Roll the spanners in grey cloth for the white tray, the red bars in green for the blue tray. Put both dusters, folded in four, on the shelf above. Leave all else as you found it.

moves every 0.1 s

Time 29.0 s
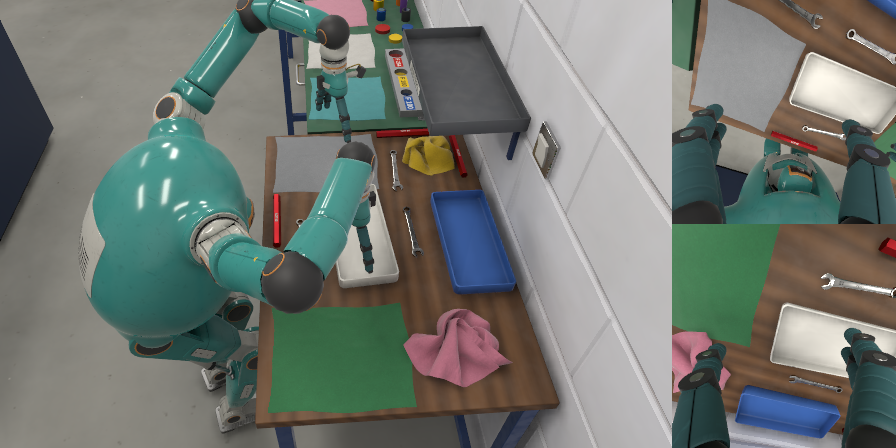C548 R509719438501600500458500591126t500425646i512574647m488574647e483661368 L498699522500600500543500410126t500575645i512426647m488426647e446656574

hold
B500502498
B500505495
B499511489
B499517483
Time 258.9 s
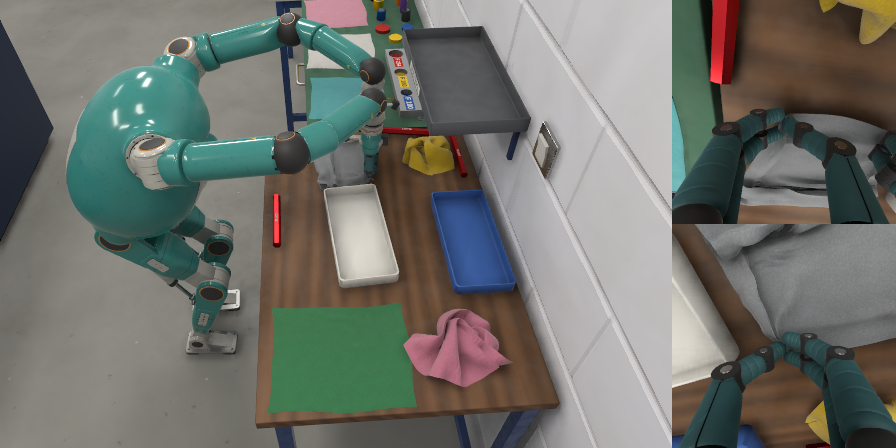C548 R523752533501600501513499599000t500493644i512507645m488506645e473688476 L524752568501600501515501401000t500506644i512493645m488493645e465687614

R498490500 L497488501
R496489500499499499500e497490498 L495486501500501499500
R495487501500499499500e497489498 L494485501
R495486501500498499500e496489496 L494484500500501498500
R494489500500498499500 L492486501
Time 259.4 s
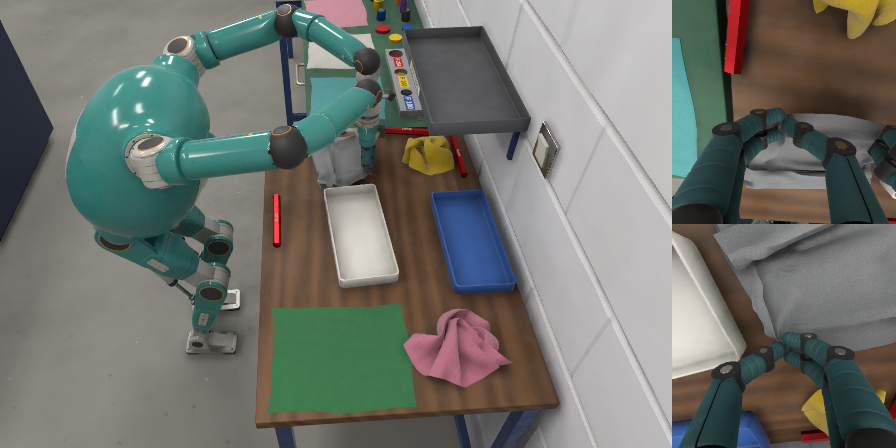C548 R521745533504600500510500599000t500493644i512506645m488506645e472684475 L521743568504600500513500401000t500506644i512493645m488493645e463682617

R494485501 L493482500500501498500
R492487501500499499500 L490486500
R491487501500499498500 L490486501500501499500
R490488500500499499500 L489486500500501499500
R490489500500498499500 L488487500
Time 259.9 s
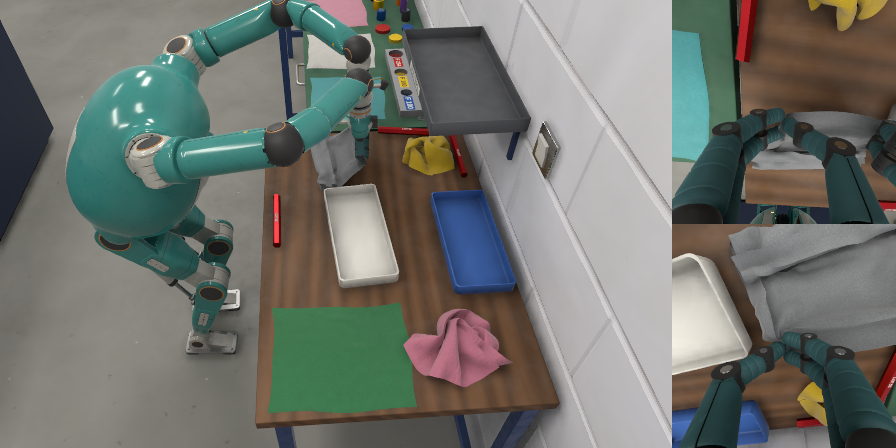C548 R517739533506600500508499600000t500493644i512506645m488506645e470679472 L516736568506600500511500401000t500506644i512493645m488493645e461677622

R490489500500498499500 L488488500501501499500
R489490500500499499500 L488488500
R488490500500499499500 L486488500500501499500
R488491500500499499500 L485490500500501499500
R487492501500499499500 L485491501500501498500e492489508
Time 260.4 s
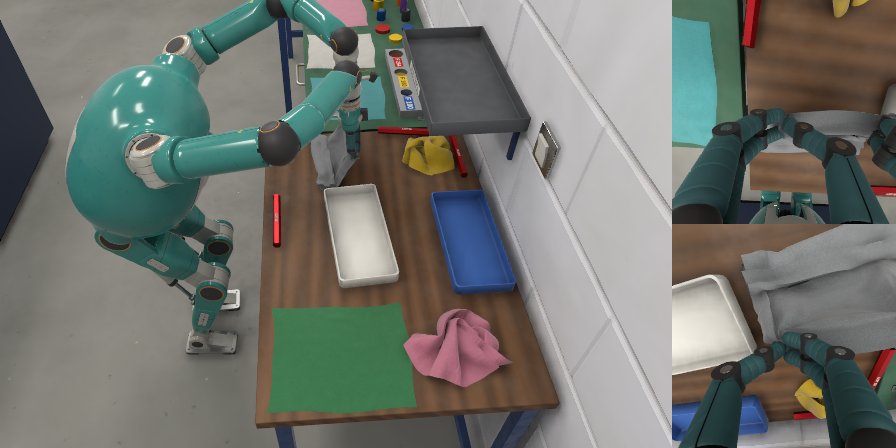C548 R511733533509600500506499600000t500493644i512506645m488506645e468676468 L509730568508600501510500400000t500506644i512493645m488493645e457672626

R487493500500498499500e495492494 L485492500
R486493500500498499500 L484492500500501499500
R486493500500499499500 L484492499500501499500
R486496500500499499500 L484495500
R486496500500499499500 L483496500500501499500
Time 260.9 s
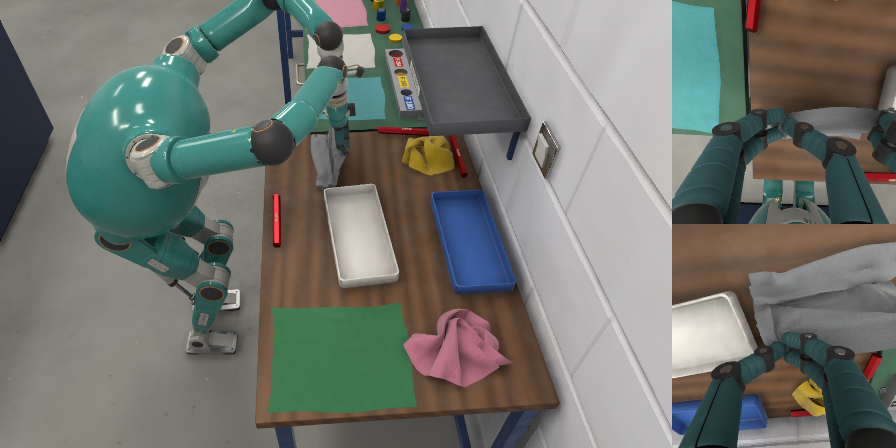C548 R503730534511599501503499600000t500493644i512506645m488507645e466672465 L501726568511599501508500400000t500506644i512493645m488493645e454667630

R485496500500498499500 L483496500
R484497500500498499500 L483497500501501499500
R486497499500499499500 L484497500
R489498499500499499500 L486498500500500499500
R493499500 L492499500
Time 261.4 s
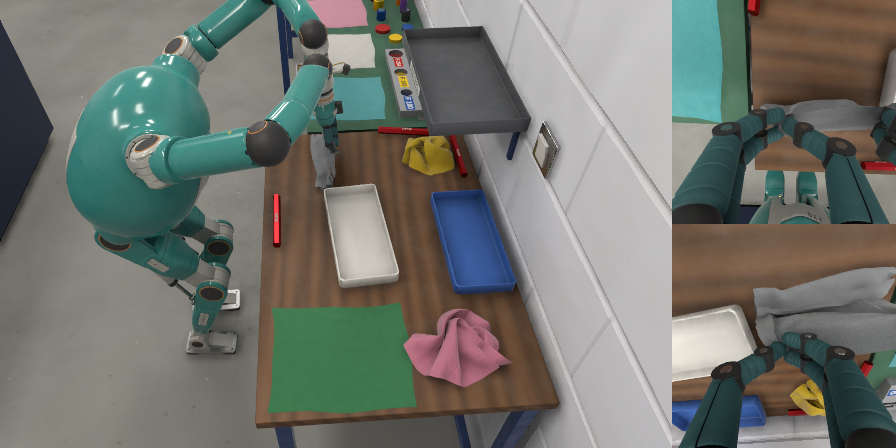C548 R495728533514599501500499600000t500493644i512506645m488507645e464671462 L491724568514599501507500400000t500506644i512493645m488493645e451665634

hold
hold
hold
R496498500499499499500 L495500500500501499500
R491496500499499498500 L489500500500501498500
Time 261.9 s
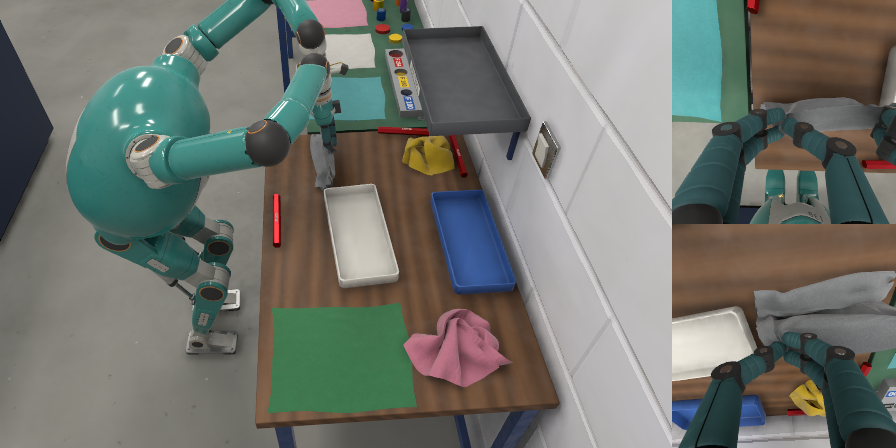C548 R494727534515599501499500600000t500493644i512506645m488507645e464670462 L490724568515599501506500400000t500506644i512493645m488493645e450665635

R488495499500498498500 L485500500500500498500
R487496499500498498500e494492495 L485500499500500498500
R486499499500498497500 L485502499500500497500
R486501499500499497500 L485503499501500497500e494493503
R486503499500500498500 L485504499501500497500
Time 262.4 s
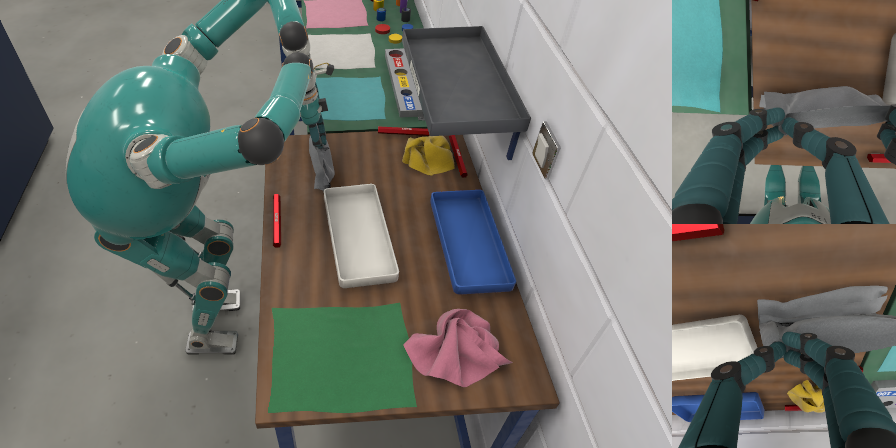C548 R488726533519598501496500600000t500493644i512506645m488507645e461667459 L483725568519598501506500400000t500506644i512493645m488493645e447663638

R486504499500500498500 L485505499500500498500
R487505499501500497500 L486506499500500498500
R487506499501500497500 L486506500500500497500
R487507499500500497500 L486507499500500497500
R487507499500500497500 L487508499500500497500
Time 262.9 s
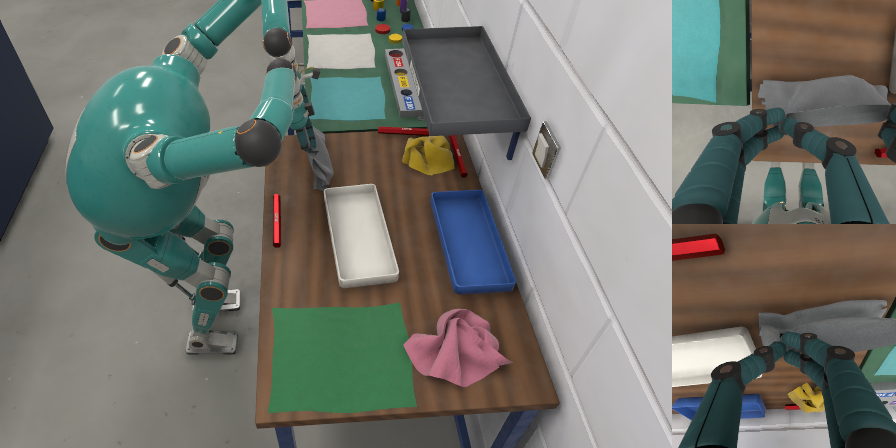C548 R481729533525597502496499600000t500493644i512506645m488507645e460667458 L475728567524597502506500400000t500506644i512493645m488493645e446662639

R488508499500500497500 L488509499500500497500
R489509499500500498500 L488510500500500497500
R489510499500500498500 L488510499500500498500
R489510499500500497500 L489510499500500498500
R490511499 L489511499501500498500
